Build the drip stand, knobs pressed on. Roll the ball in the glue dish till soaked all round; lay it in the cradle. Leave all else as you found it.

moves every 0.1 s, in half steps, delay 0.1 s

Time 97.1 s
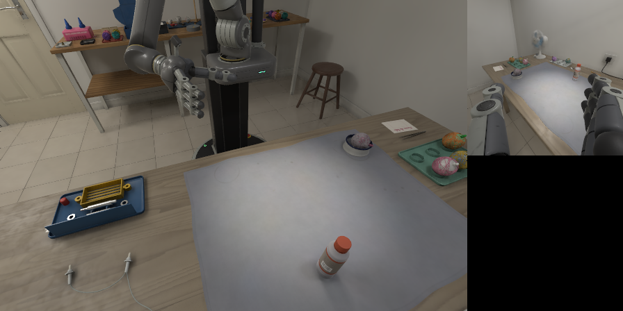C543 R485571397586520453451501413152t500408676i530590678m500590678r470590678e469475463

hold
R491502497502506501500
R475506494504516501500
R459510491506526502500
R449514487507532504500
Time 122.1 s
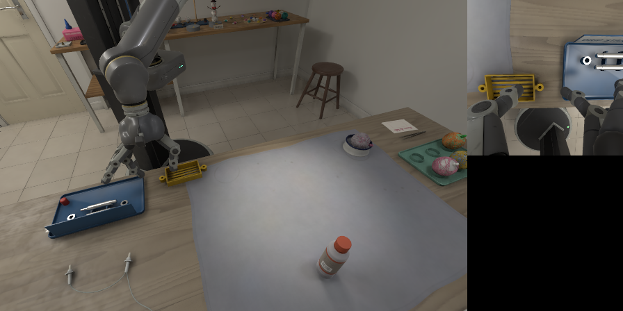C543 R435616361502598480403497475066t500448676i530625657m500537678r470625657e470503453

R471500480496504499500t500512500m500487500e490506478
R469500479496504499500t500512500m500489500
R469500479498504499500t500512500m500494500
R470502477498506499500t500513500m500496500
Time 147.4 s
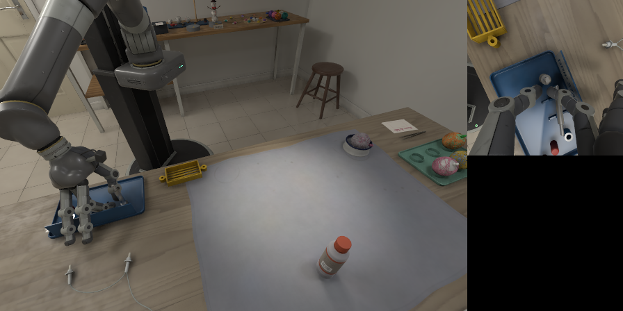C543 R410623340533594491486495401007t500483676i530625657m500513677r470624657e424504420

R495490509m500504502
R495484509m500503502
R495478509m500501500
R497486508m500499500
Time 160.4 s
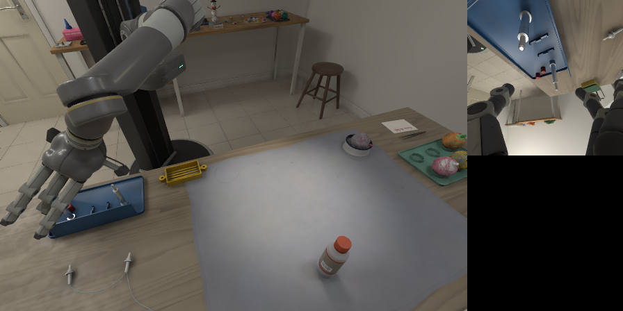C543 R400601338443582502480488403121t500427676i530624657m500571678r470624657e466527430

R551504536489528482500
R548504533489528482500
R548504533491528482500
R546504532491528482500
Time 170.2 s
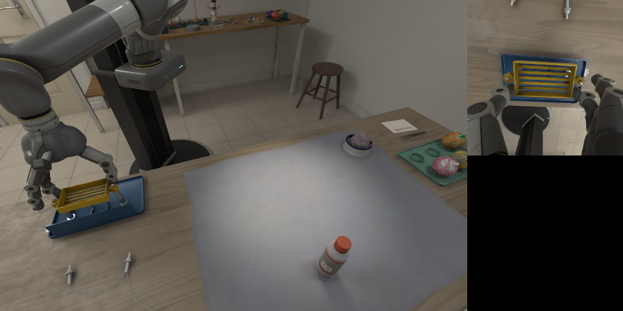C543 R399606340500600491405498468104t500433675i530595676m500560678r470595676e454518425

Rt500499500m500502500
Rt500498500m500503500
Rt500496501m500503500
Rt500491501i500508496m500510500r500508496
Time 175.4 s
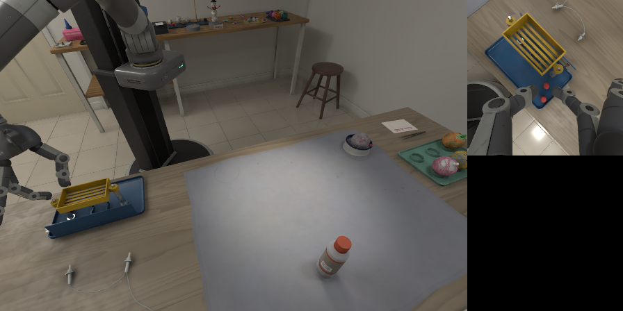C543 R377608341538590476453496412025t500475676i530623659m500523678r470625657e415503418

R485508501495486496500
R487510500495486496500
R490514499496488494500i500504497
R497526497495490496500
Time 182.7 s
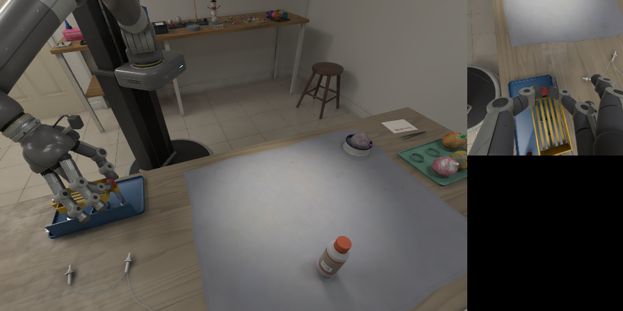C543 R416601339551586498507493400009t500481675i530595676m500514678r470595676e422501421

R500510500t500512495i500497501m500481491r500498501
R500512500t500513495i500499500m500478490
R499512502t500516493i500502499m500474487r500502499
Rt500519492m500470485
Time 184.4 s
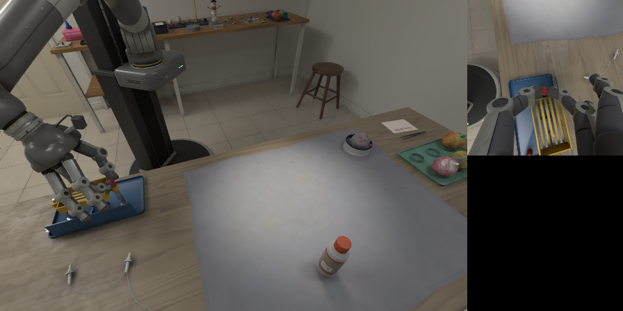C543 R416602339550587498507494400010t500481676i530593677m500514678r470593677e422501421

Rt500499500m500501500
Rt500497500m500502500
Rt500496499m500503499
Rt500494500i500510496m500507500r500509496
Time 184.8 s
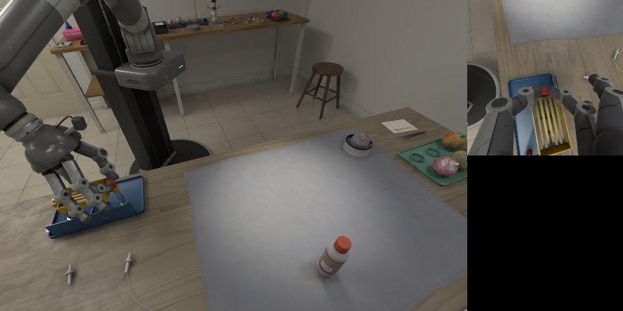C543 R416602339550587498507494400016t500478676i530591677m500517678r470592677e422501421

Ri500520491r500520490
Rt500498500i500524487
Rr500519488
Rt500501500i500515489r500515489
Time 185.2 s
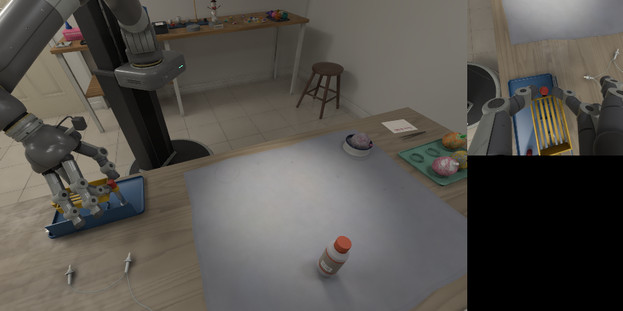C543 R416602339550587498507494400026t500474676i530613666m500523678r470612667e422501421

R500496500i500511492r500512491
R500486500r500507494
R500476500i500503497
R500468500i500502498r500502498
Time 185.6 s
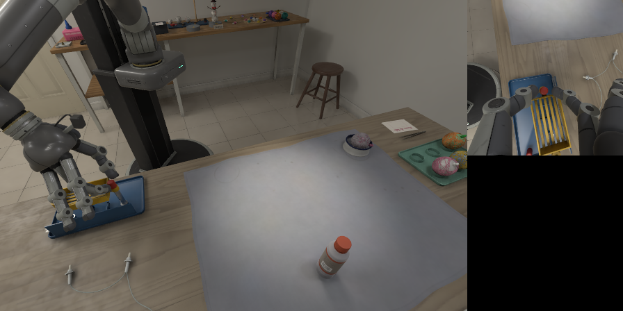C543 R416599339550587498507494400025t500475676i530622659m500523678r470623658e422500422

R500472500i500503497
R500486500i500504496
hold
Ri500504496
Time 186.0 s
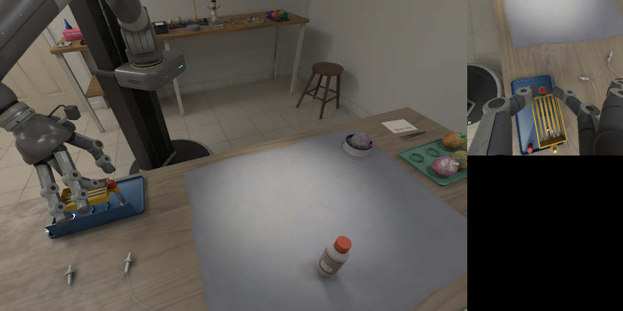C543 R416596339550587498507494400025t500475676i530622660m500523678r470624657e421498423

hold
R491498503500502500500t500502500i500503497m500497499
R470498507499506497500t500505498i500501499m500491497r500496503
R446498510497512495500t500502500i500503497m500496499r500500501
R426498513497516495500t500506498i500501499m500492497r500496503e471494499
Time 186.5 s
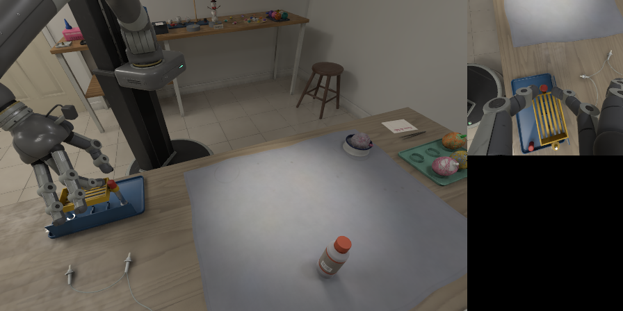C543 R412595340551586496503493400018t500477675i530621661m500518677r470622659e418497423

R413502515497518495500t500499501i500505496m500503502r500503498e467496498
R408508516498520493500e458498492
R406516515498522493500m500505502e454504491
R409526514496520492500i500502498e453510489
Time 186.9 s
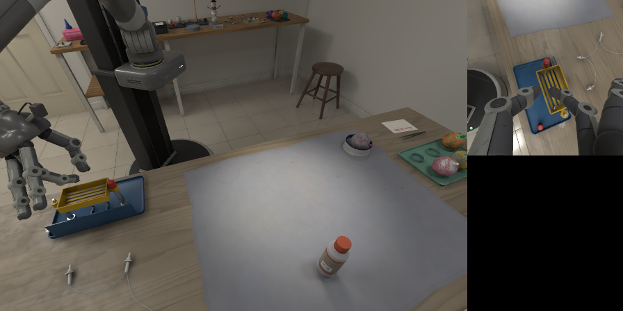C543 R392596343553583487488491401018t500478675i530624658m500519678r470625657e410497422

R413536515498520493500
R415544514497518495500
R424550515497518495500
R435552512497516495500
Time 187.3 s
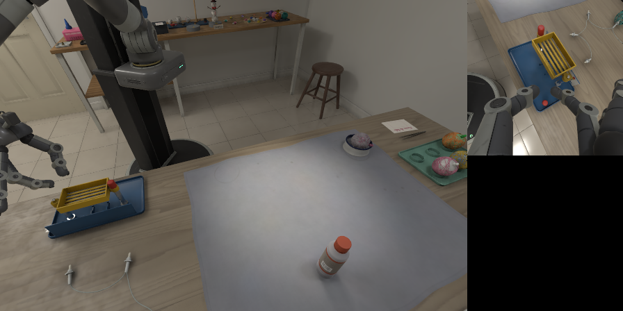C543 R374605346555580477474490404020t500477676i530625657m500521678r470625657e399502418

R456550506499512497500
R484544499
R504536495500504500500
R508528494
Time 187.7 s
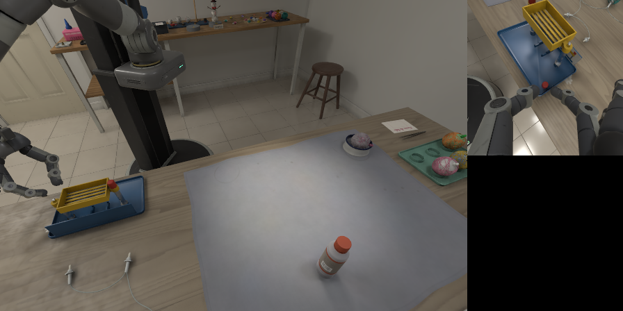C543 R366615347555579473467491406020t500477676i530625657m500521678r470625657e394507415

R508516496
R505506497
hold
hold
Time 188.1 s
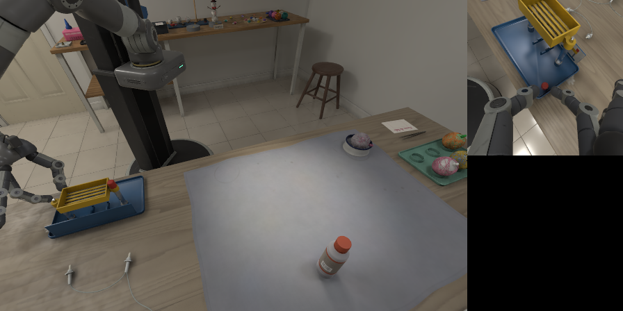C543 R367618346555579472466491407020t500477676i530625657m500521678r470625657e395509414

hold
R507508498e508508494
R512518496e511514491
R513522494
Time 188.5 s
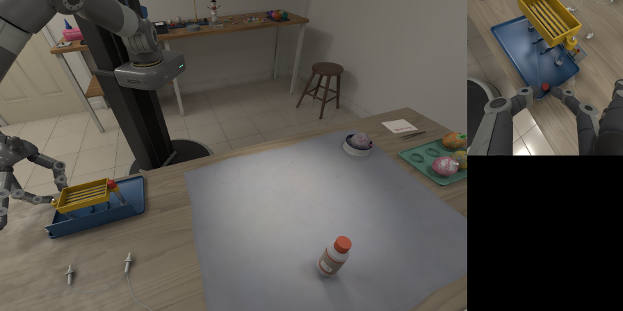C543 R369620345555579472466491406020t500477676i530625657m500521678r470625657e396510413

R511518493
R508516494
R508512496
R504506499
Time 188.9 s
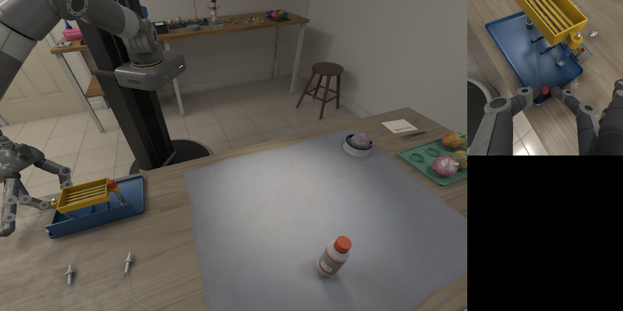C543 R370624344555579472466491406020t500477676i530625657m500521678r470625657e397512412

hold
R503502499t500505500m500495500
hold
Rm500495500
Rt500505500m500495500
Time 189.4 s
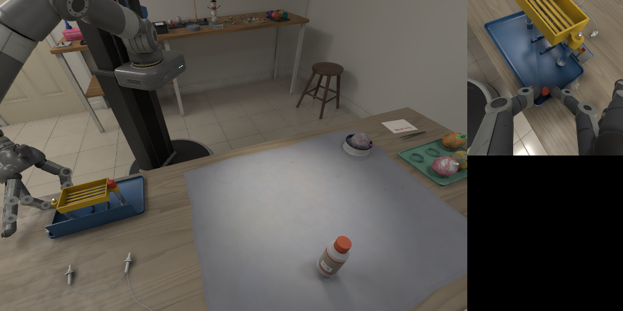C543 R371624344555579472466491406015t500480676i530625657m500517678r470625657e397512412

Rt500503499i500499501m500495498
Rt500509496i500494505m500487494r500497503
Rt500514494i500493506m500479490r500493506
Rt500516493i500493506m500479490r500491508
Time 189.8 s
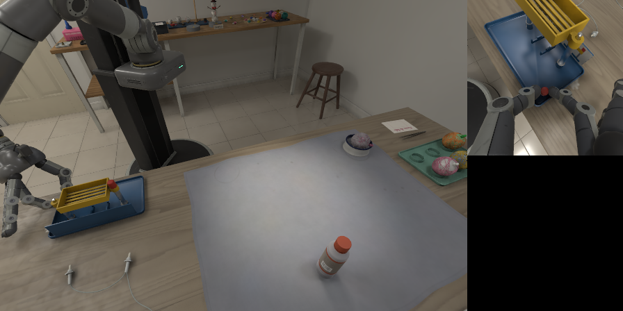C543 R371624344555579472466491406011t500480676i530622659m500515677r470624658e397512412

Ri500492506m500479491r500492507
Ri500492506r500492506
Ri500492506r500492506
Ri500492505r500494504
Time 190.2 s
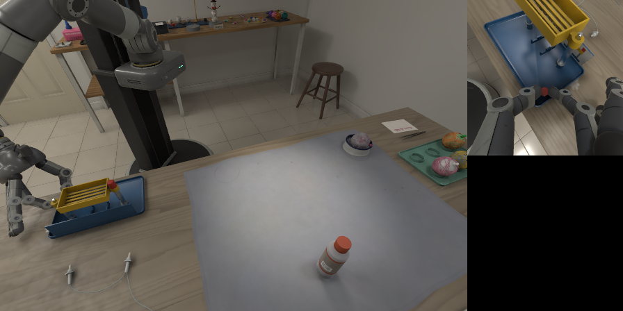C543 R371624344555579472466491406010t500481675i530613666m500515677r470613667e397512412

Ri500492505r500495503
R500494500i500493504
R500480500i500492504r500496502
R502470501499504502500t500510496m500486494r500494503
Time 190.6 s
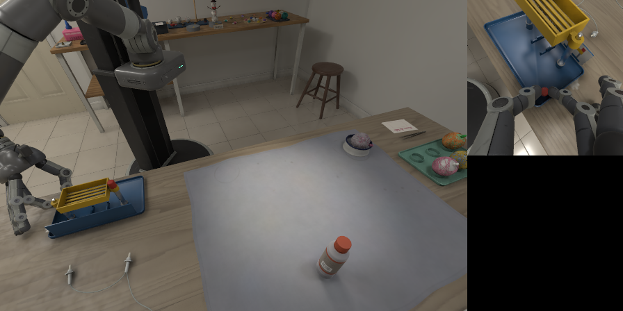C543 R371623344555579472466491407010t500481675i530604672m500515677r470607671e397511413

R503466503501512503500t500506498i500494503m500491497r500494503
R507468504505522504500i500494503r500494503
R508472507507530504500r500494503
R508474507507534504500t500508497i500497501m500488495
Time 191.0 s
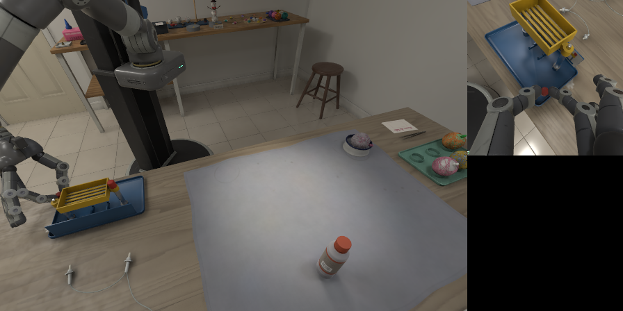C543 R372616344549581467455492411011t500481676i530597676m500515678r470600674e405504417

R508474507506534506500t500510496m500486494r500496502
R510474508508536507500t500511495m500484493r500497501e568476525
R513472506509536505500t500513495m500482492
R511474506509536505500t500514494m500479491
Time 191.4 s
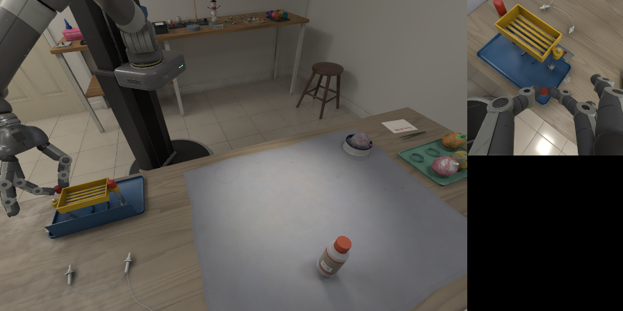C543 R373611346536584460432494427010t500481675i530594676m500515677r470595676e418499422

R509474505508536507500t500515494m500478490
R511474506506534506500
R511474504506534506500
R509476503506536506500
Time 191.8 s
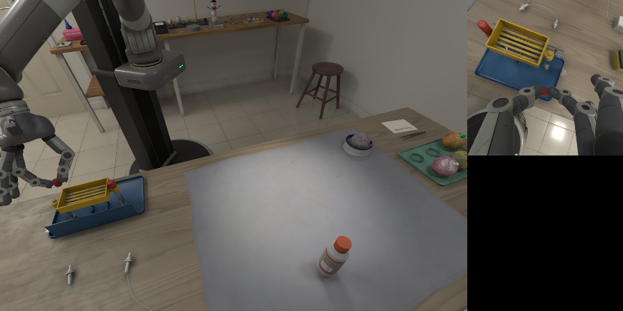C543 R375605347521588457415495447010t500482675i530594676m500515677r470594676e432496429

R512478502506536506500e570512525
R513480500504536506500e572518524
R513484500502536507500
R513486498500536506500
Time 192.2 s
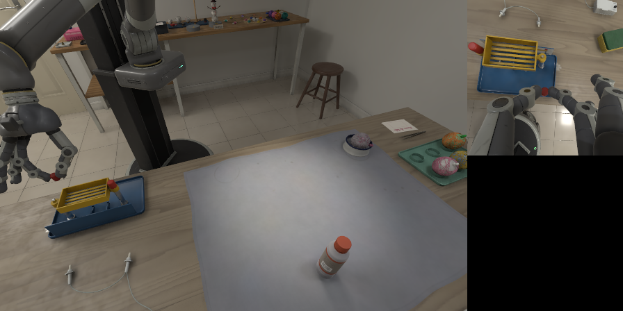C543 R377600347505590457404492473010t500482675i530594676m500515677r470595676e447499434

R514488496497536508500
R515490492497536508500
R515492492496536507500
R513492492496536507500
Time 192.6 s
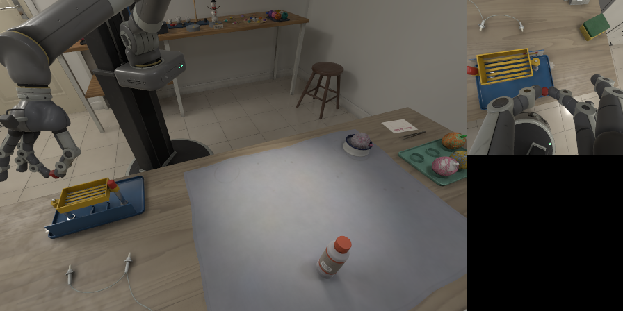C543 R380597346488589457401487500010t500482675i530595676m500515677r470595676e461507439

R516494490493536508500
R516496489493536508500e563578513
R516498489493536508500
R515500486491534510500
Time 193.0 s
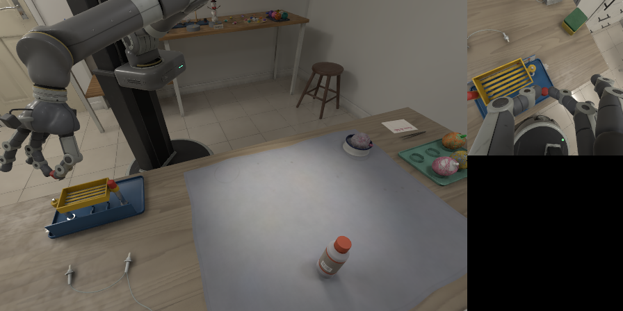C543 R383596344471586458406482528010t500482675i530595676m500515677r470595676e474523441

R515500486491534510500
R515502486491536510500
R516504484488534511500
R516504484488534511500
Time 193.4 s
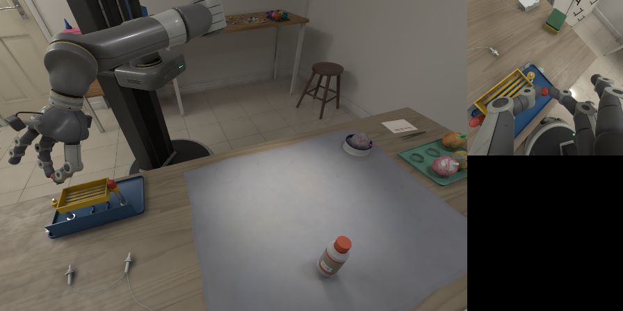C543 R386596341454580462418479554010t500482675i530595676m500515677r470595676e482542443

R516504482488534511500
R515506482488534511500
R515506482486532510500
R516506482486532510500
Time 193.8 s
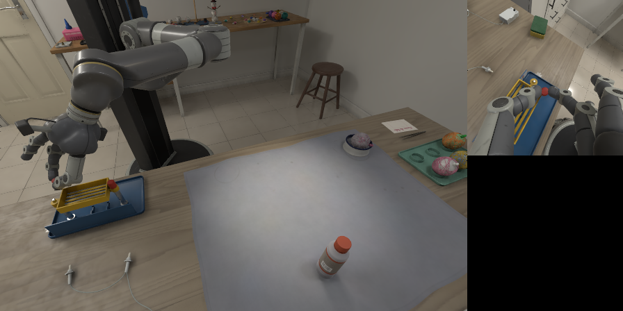C543 R389597337439573469437479575010t500482675i530595676m500515677r470595676e483559442

R516508482488534511500
R515506480488534511500
R513506479488532511500
R512506483489528509500
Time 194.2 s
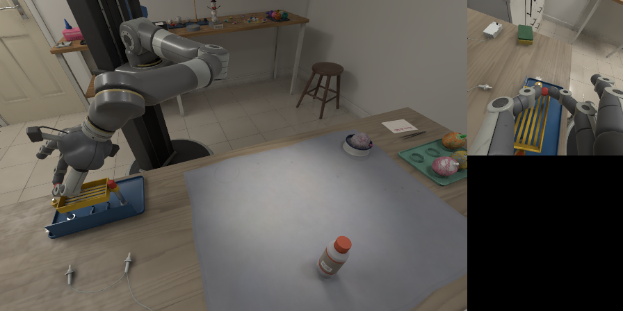C543 R392598334426565480460483590010t500482675i530595676m500515677r470595676e479571437

R509504486491522508500
R507502492492516506500
R504502493494512504500
R504502495497508501500t500513495m500481492
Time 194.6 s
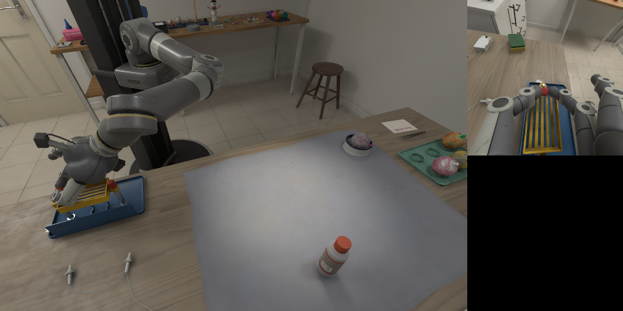C543 R394599331420559488476487596010t500482675i530595676m500515677r470595676e474575433

Rt500511496m500483493
Rt500507498i500499501m500490497r500499500
Rt500506498i500499500m500491497
hold
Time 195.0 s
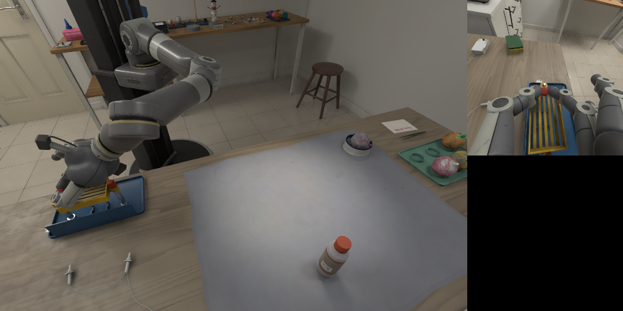C543 R395599331420559489478488597011t500481676i530594676m500515678r470594676e474575432

R496500499499500504500t500510496i500502499m500485494r500502499
R490504499498500512500t500512495i500502499m500482492
R486506497498500512500t500513495m500481492r500501500
R484506499500500506500e492520497
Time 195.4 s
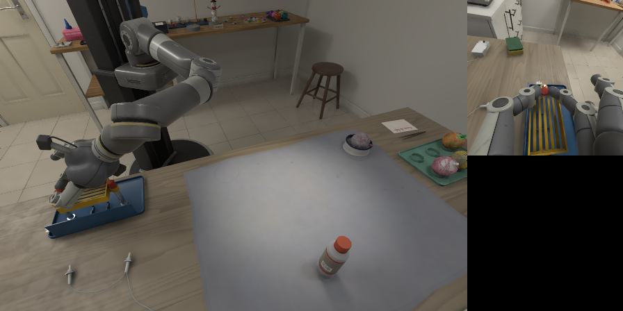C543 R393600330417555489479487597010t500481675i530595676m500515678r470595676e473578433

R482504498e492512497
R486506497e494508498
R492504499
R494504500
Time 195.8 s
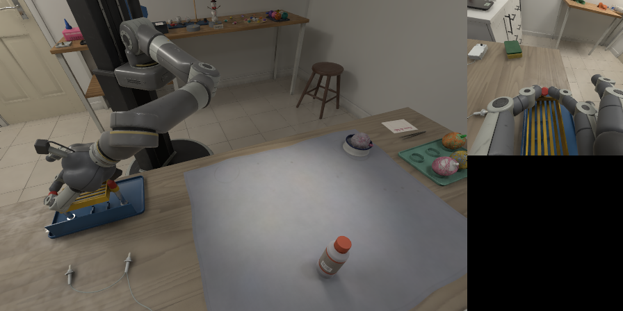C543 R390601330416553489479487597010t500482675i530595676m500515678r470595676e472580432

R494504500499500497500
R494502500500500494500
R494498500503500486500
R492496499504500474500
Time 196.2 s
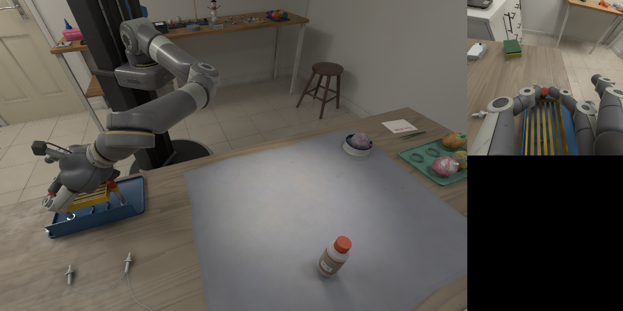C543 R388601330418556489479488597010t500482675i530595676m500515678r470595676e472577431

R492498499504500468500
R492498499505500466500t500514494i500499501m500480491
R496500499503500472500t500513495m500482492
R496500499501500479500t500515494m500478490
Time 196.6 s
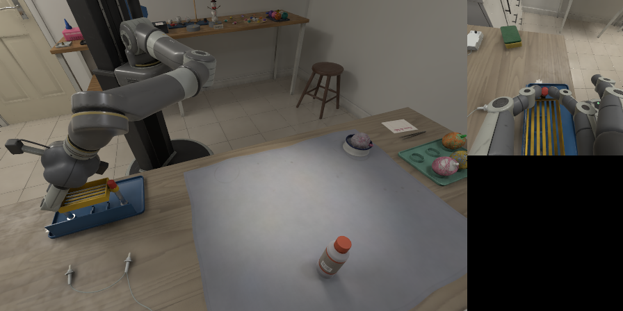C543 R387601330433574491476490597010t500482675i530595676m500515678r470595676e469564426

R500504500502500488500t500512495m500482492r500499500
R497508501502500494500
R498510499
R500510500t500514494m500479491r500501500
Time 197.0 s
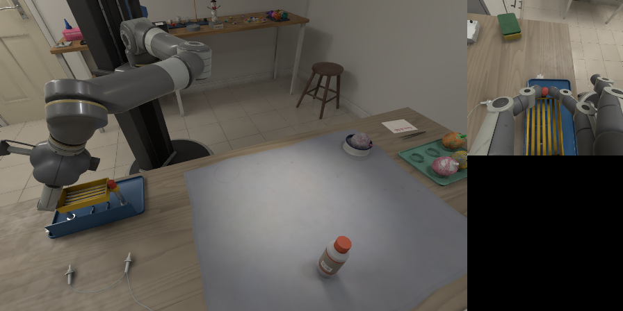C543 R387602330439579492475491596010t500482675i530594677m500515677r470594676e468561425

R500512500t500516493m500475488
R502512501500500500500t500519492m500471486
R502508501t500521490m500467483
R500502500t500524489m500464480
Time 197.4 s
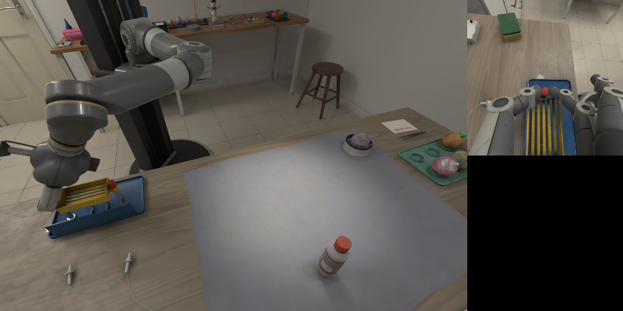C543 R387602330439579491475491596009t500482675i530594677m500515677r470595676e468561425

R498496499t500526487m500461477
R500492500
R499490502t500524489m500463480r500499500
Rt500518492i500497501m500471486r500496501
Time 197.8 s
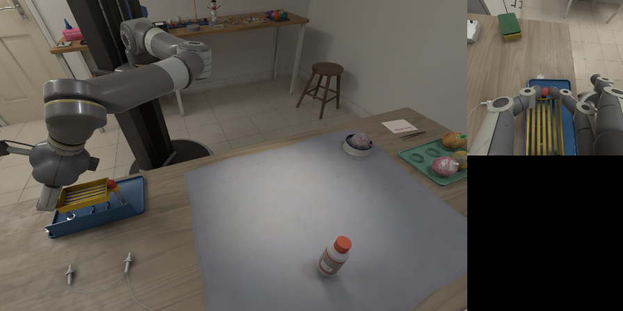C543 R387601329439579492475491596009t500483675i530594677m500515677r470595676e468560425

R500496500t500513495i500495502m500479491r500495502
Rt500511496i500497501m500481492r500498501
Ri500501500r500501500
hold
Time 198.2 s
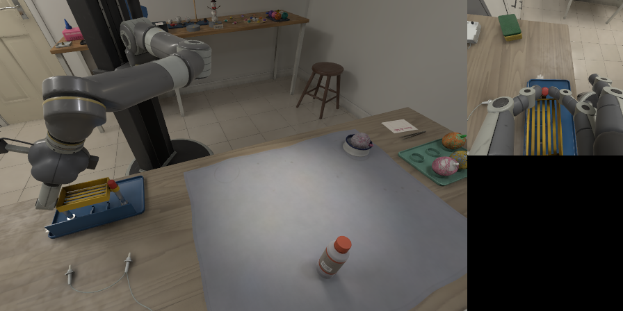C543 R387601330439579492475491596010t500482675i530592678m500515678r470592677e468560425

R500500500
R500504500t500512495i500501499r500502499
R500508500t500509496m500486494
R500506500t500503499m500495498r500501500
Rt500499500i500500501m500501500r500499501
